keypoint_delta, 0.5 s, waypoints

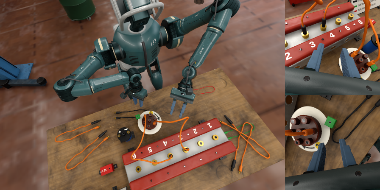R -75 735 295, 2 95 -32, -84 19 50, 30. L 124 657 205, -29 58 -76, -93 2 37, 35. Base. Camera 1711, -6 90 43, 100 7 0

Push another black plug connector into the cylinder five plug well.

R360516439535507546547508561 L397511566488518530472516518 B500500500
